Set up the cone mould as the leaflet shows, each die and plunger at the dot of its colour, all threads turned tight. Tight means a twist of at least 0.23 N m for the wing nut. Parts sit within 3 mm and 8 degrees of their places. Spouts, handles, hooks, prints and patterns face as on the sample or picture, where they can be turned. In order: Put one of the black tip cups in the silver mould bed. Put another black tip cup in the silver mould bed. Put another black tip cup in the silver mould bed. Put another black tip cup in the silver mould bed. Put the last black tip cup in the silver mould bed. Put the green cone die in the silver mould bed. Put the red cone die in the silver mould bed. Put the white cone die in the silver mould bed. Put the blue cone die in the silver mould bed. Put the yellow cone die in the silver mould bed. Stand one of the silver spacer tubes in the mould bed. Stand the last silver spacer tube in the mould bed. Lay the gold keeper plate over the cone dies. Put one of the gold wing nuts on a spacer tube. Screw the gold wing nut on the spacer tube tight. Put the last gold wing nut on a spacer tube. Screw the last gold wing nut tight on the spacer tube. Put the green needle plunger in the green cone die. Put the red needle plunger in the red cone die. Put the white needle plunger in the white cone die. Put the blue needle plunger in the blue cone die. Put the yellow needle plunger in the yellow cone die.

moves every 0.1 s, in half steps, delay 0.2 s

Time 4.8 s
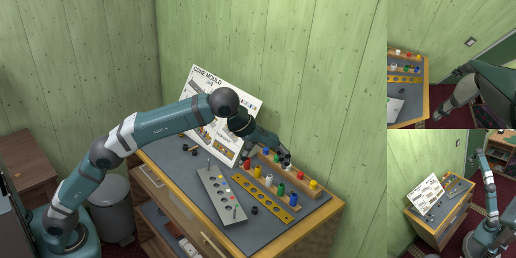C537 R548680448500600500600500497096t515488623i521606624m504606625e441671448

hold
R500498500
R500490500e500490500
R500480500e500480500
R500470500e498468501
R500464500e498462501
R500454500e502458499
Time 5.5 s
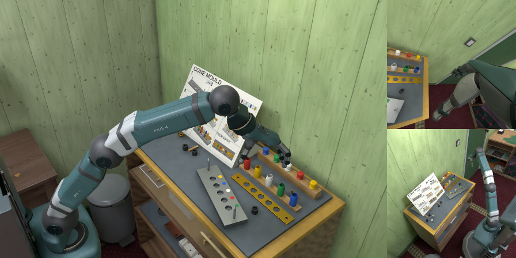C537 R548677448500600500600500497096t515488623i521606624m504606625e441667448

R500446500e506460500
R500446500e508460500
R500450500e506460500
R500454500e504460499
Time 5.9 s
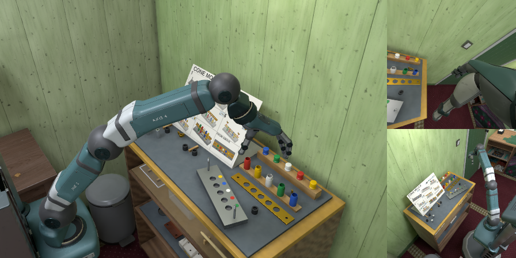C537 R548667448500600500600500497096t515488623i521606624m504606625e442659448

R500460500e500456500
R500460500e498456501
R500458500e498456501
R500456500e500458500
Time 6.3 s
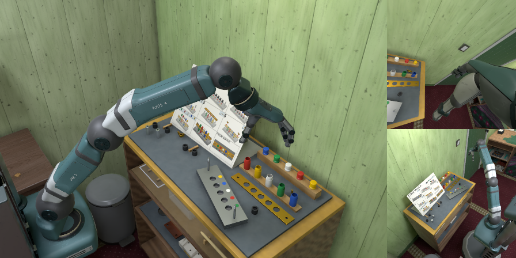C537 R548658448500600500600500497096t515488623i521606624m504606625e442650448

R500458500e500456500
R500456500e500458500
R500458500e500456500
R500456500e502458499
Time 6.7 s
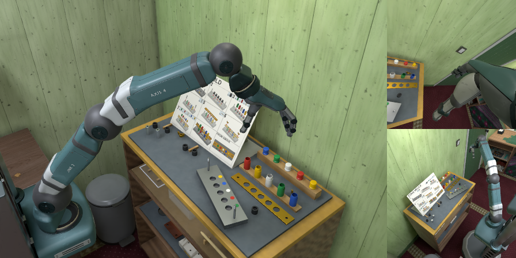C537 R548650448500600500600500497096t515488623i521606624m504606625e442643448

R500458500e500456500
R500460500e498456501
R500458500e498456501
R500456500e500456500
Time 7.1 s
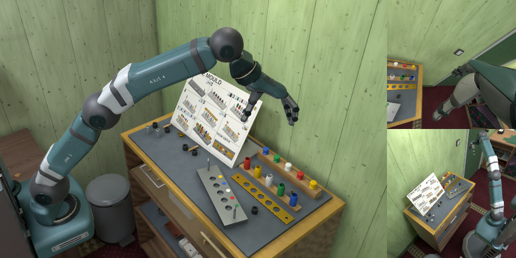C537 R548640448500600500600500497096t515488623i521606624m504606625e442632448

R500456500e500456500
R500456500e502458499
R500458500e500456500
R500456500e500456500
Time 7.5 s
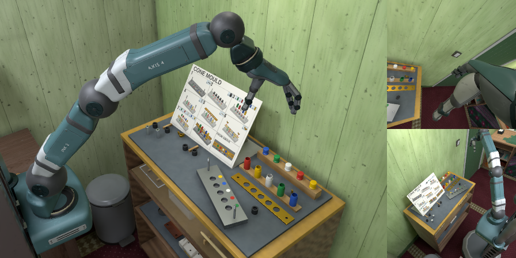C537 R548632448500600500600500497096t515488623i521606624m504606625e442624448

R500456500e500456500
R500456500e500456500
R500460500e496454501
R500466500e492450500
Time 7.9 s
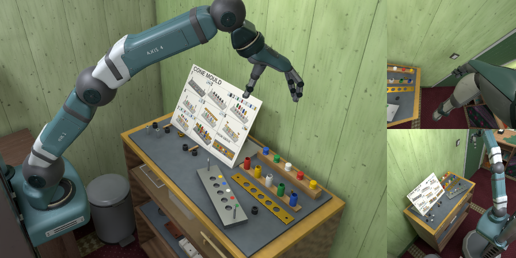C537 R548623448500600500600500497096t515488623i521606624m504606625e442615448

R500474500e490454501
R500482500e494472500
hold
hold
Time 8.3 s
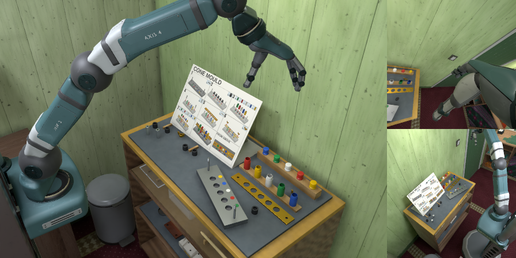C537 R548616448500600500600500497096t515488623i521606624m504606625e441606448

hold
B505500500
B518500500
B535500501
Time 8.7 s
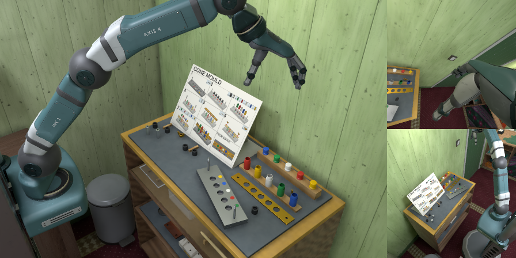C537 R548616448500600500600500497096t515488623i521606624m504606625e441606448

B545500501
B544500501
B534500501
B517500501
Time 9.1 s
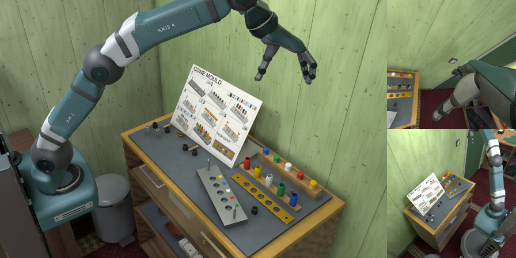C537 R558616455500600500600500497096t515488623i521606624m504606625e450606454

B504500503
B498500508
B499500515
B500500523
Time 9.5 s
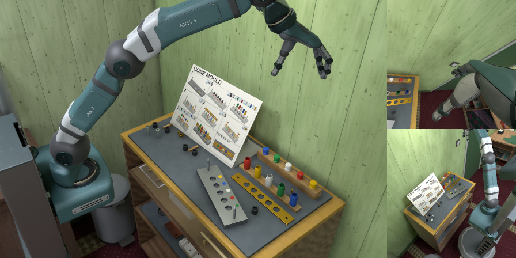C537 R565616460500600500600500497096t515488623i521606624m504606625e458606460

R502502506 B500500530
B500500537
B500500543
B500500549
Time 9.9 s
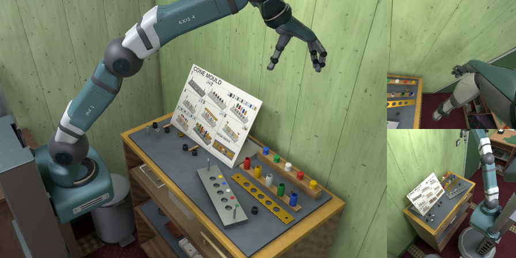C537 R564616472500600500600500504096t515488623i521606624m504606625e457606465

B500500554
B500500559
R498498501 B500500565
B500500569
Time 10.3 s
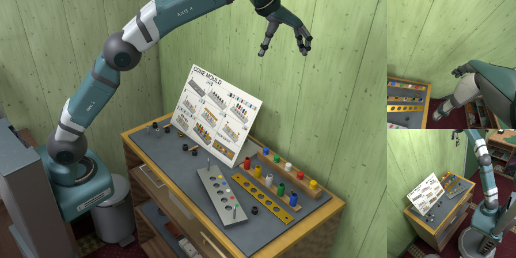C537 R560616496500600500598500519096t515488623i521606624m504606625e454606474

B500500574
R501500502 B500500577
B500500581
B500500584
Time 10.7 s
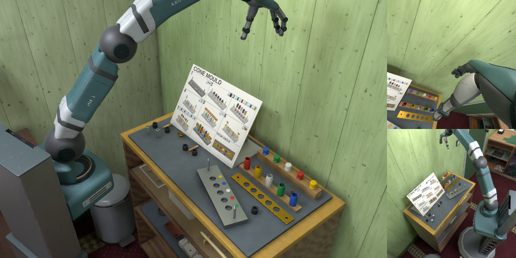C537 R547616528500600500593500538096t515488623i521606624m504606625e449606485

B500500586
B500500588
R498498501 B500500589
B500500590
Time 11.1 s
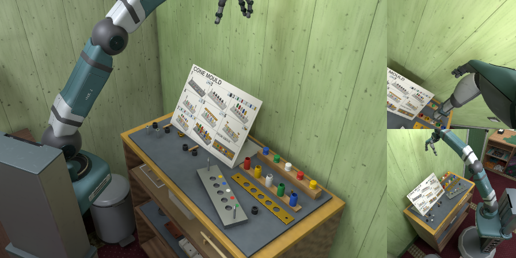C537 R525616562500600500581500559096t515488623i521606624m504606625e440606497

B500500590
B500500590
B500500588
B500500587
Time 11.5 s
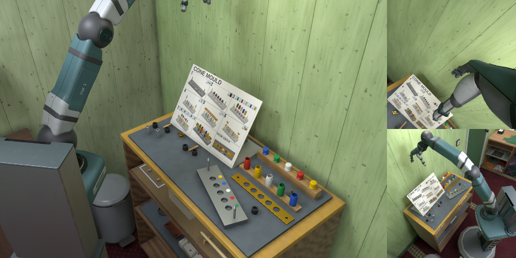C537 R493616592500600500563500578096t515488623i521606624m504606625e427606507

B500500585
B500500583
B500500579
B500500575
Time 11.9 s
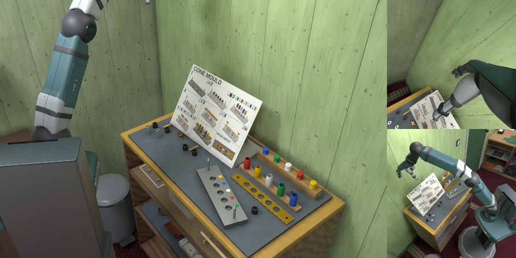C537 R455616611500600500542500591096t515488623i521606624m504606625e413606513

B500500572
R500500500 B500500567
B500500562
R502500499 B500500557
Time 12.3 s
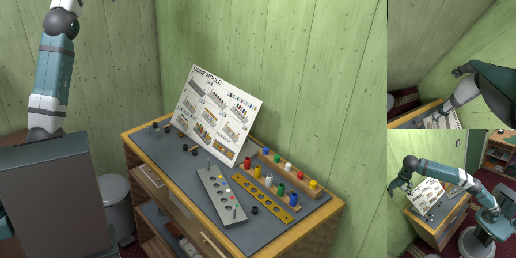C537 R420616620500600500521500598096t515488623i521606624m504606625e400606515

B500500552
B500500546
B500500539
B500500533
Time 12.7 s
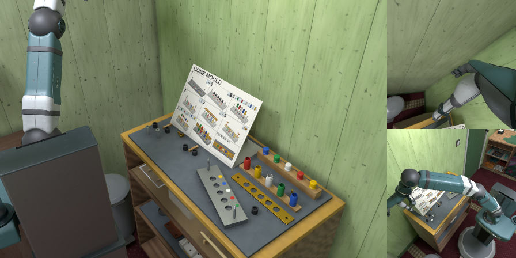C537 R394616621500600500505500600096t515488623i521606624m504606625e390606514

R502500499 B500500526
B500500519
B500500512
R503500501
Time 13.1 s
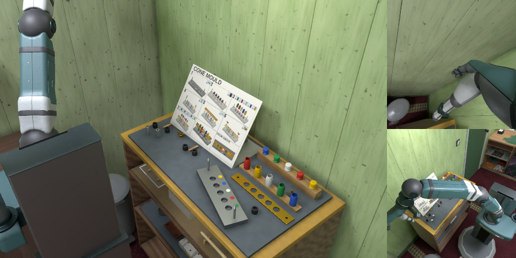C537 R379616620500600500497500600096t515488623i521606624m504606625e386606514

B494500501
R500500500 B482500500
B467500500
B454500500
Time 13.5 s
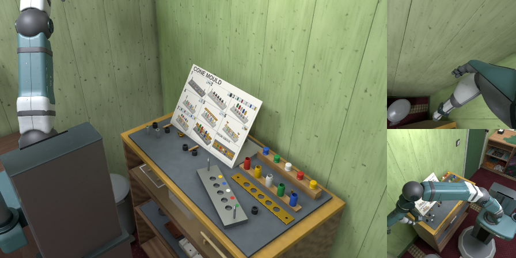C537 R377616620500600500495500600096t515488623i521606624m504606625e387606511

B444500500
B438500500
B436500500
B437500500
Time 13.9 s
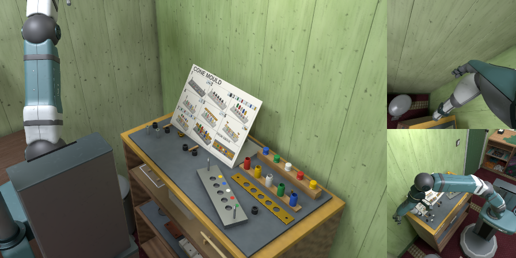C537 R387616606500600500495500600096t515488623i521606624m504606625e396606499

B442500500
B451500501
B463500501
B476500500
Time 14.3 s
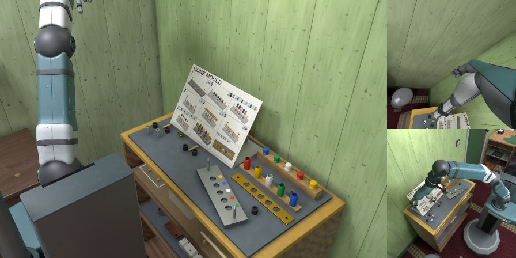C537 R404615583500600500495500600096t515488623i521606624m504606625e414606475

hold
hold
hold
hold
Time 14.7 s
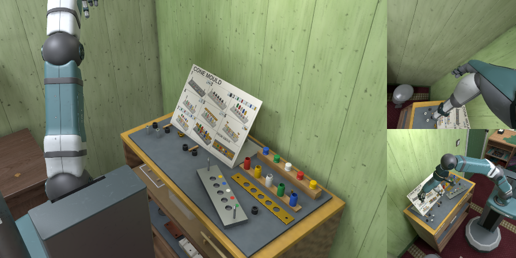C537 R410615576500600500495500600096t515488623i521606624m504606625e418606470

hold
hold
hold
hold
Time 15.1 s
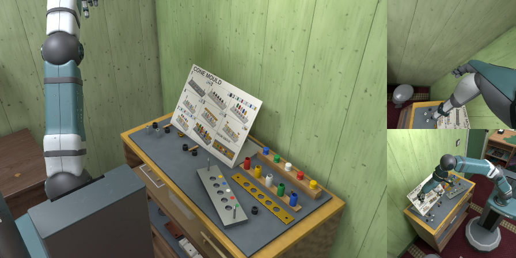C537 R409615577500600500495500600096t515488623i521606624m504606625e418606470

hold
hold
hold
Rm500498500
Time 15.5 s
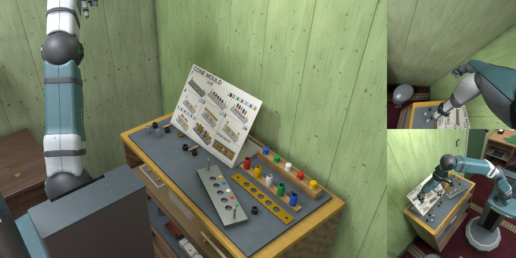C537 R409616577500600500495500600096t515488623i521606624m504606625e418606470

Ri498500500m500481499
Ri496500500m500456485
Ri495500500m501444462
Rm502458456
Ri498500500m502481468
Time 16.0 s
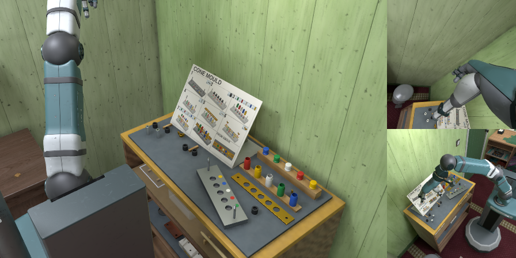C537 R409616577500600500495500600081t515488623i518606624m504562610e418606470

Rm501496486
Rm500499493
Rt500501500i499499500m500500495
R513502502500502500500t500511501i499489501
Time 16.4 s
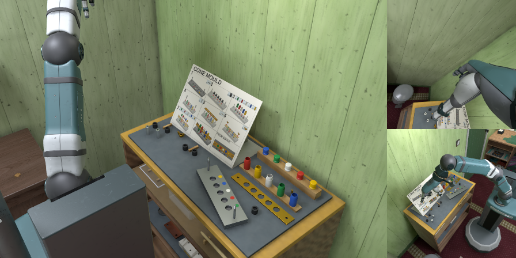C537 R409616577500600500495500600072t515488623i516605624m506544578e418606470

R535506506500506500500t500514501
R562518510500512500500t500515501i500485501
R584534514500516500500t500513500i500487500
R590550514500516500500t499513500i500487500
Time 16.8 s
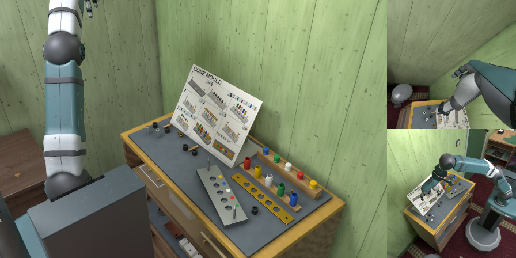C537 R415617578500600500499500600052t515501624i515593625m506544574e420606470

R586564515500514500500t500513500i500488500
R578576514500514500500t500512500i500488500
R573584513500512500500t500510500i500495500
R567588515502510499500t500502500i500495500
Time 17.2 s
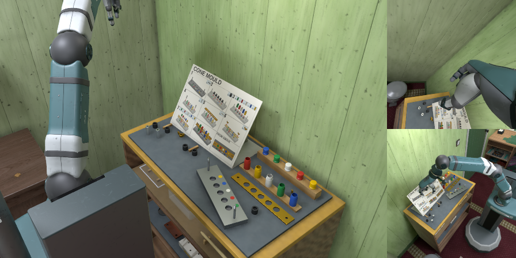C537 R432630581500600500510500599029t515516624i515577625m506544574e425605468

R561592514502510499500t500502500i500497500
R556594512500510500500t500499500i500498500
R552596511500508500500t501507499i501493499m500500499
R548598512500506500500t500503499i500496499m500500501
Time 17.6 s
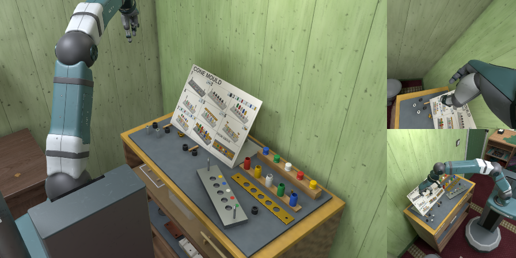C537 R445649584500600500518500598023t515520624i515572625m506543574e428605468

R545602511500506500500t501509498i501491498m500500498
R542602512500506500500t500498501i500503501m500500501
R538602509500506500500
R534604508t499496501i499505501
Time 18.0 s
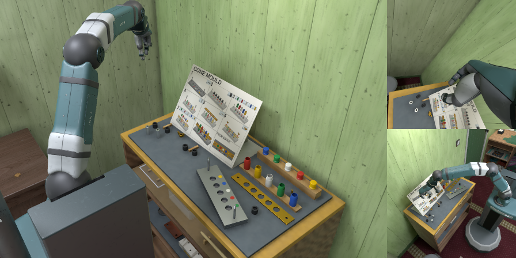C537 R454669587500600499522501598013t516526623i516566624m506543573e432608472

R531604507502504499500
R528606508502504499500
R527606506500504500500
R523606506500504500500
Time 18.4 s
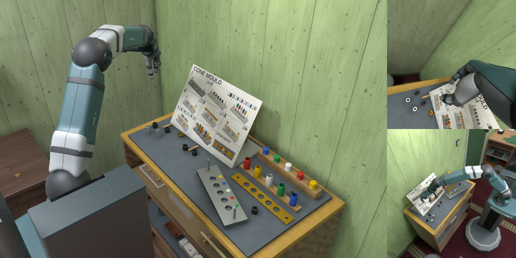C537 R460691589500600500525500597020t515523624i515571625m506543574e435613478

R521606506
R518608505502502499500
R516610503500502500500
R513608502500502500500
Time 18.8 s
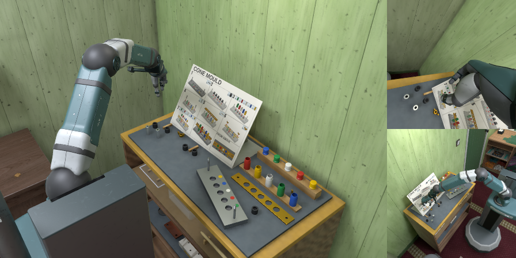C537 R464713590500600500527500596020t515523624i515571625m506543574e438622485

R511608503
R509608501
R506606500
R504590499
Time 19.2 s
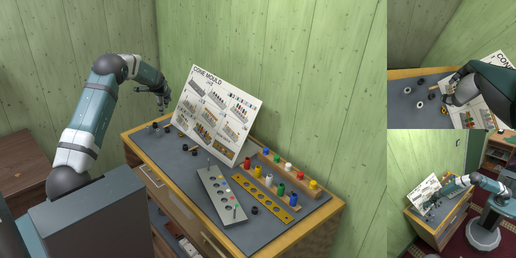C537 R467736591500600499528501596020t515523624i515571625m506543574e441633492

R502566499
R500538500
R500516500
hold
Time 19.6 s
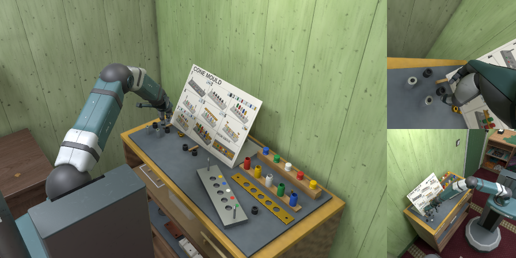C537 R467751590500600499528500596020t515523624i515571625m506543574e443642497

hold
R500502500
R501512504500502500500
R504524505t500505500i500495500
R504530505
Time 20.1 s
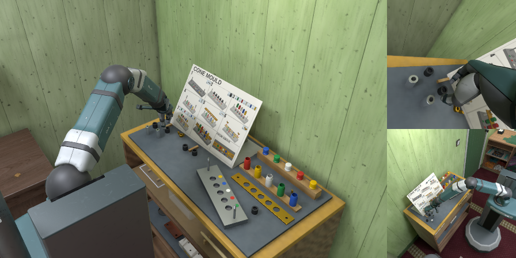C537 R467752591500600500529500596020t515523624i515571625m506543574e443643497

R501530502500500500500t500505500i500495500
R500518500t500504500i500495500
Rt500504500i500495500
Rt500504500i500495500
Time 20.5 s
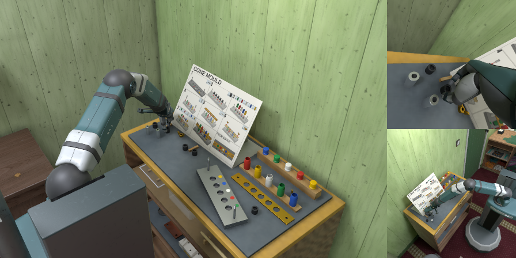C537 R468757591500600500529500596012t515528624i515566625m506543574e444647499

Rt500499500i500499500
Rt500505498i501494498m500500499
R499496498t501511497i502488496m500500497
R505480490t501516495i502485495
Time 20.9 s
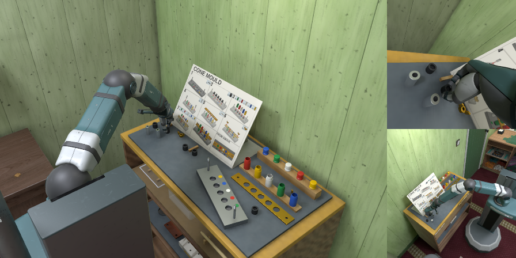C537 R468757591500600500529500596010t515529625i515564626m506543574e444647499

R512462479500504500500m500500497
R528448456500508500500i502486495m500500497
R540444433500510500500m500500497
R550446417500512500500m500500497
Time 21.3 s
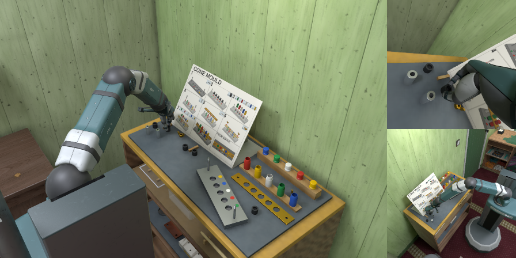C537 R470751587500600500531500595007t515531624i515562625m506544571e444640495

R552450412500514500500m500500497
R554454410498514501500
R554458410498514501500m500500497
R556462409498516501500
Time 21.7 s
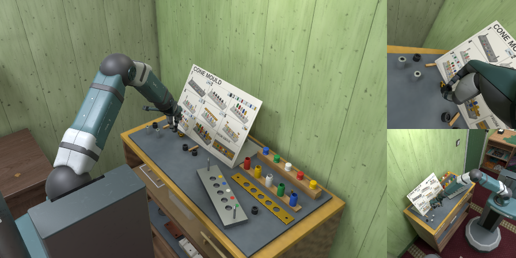C537 R481740570500600501540499592007t515531624i515562625m506544567e448625485

R557466409498518501500m500500497
R559470406498518501500
R558474404498518501500
R560480404500520500500m500501499
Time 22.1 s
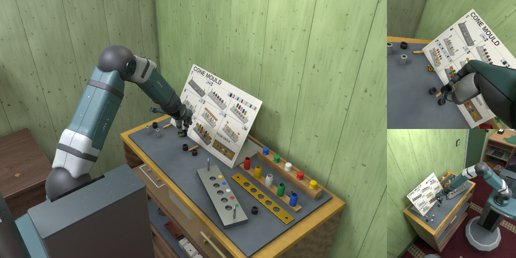C537 R492733551500600500551500586007t515531624i515562625m507544564e451615473

R560488404500520500500
R560498402498520501500
R560506404498520501500
R559524406498522501500
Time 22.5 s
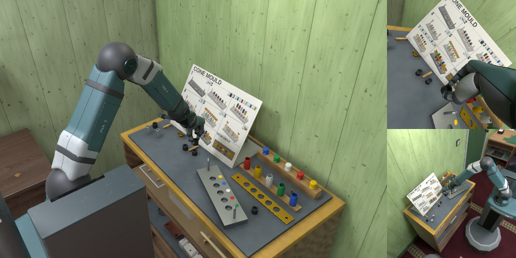C537 R503730532500600500563500578008t515531624i515562625m507545563e454609463

R554542412500520500500
R544566428500516500500
R534580448499512498500
R520576469
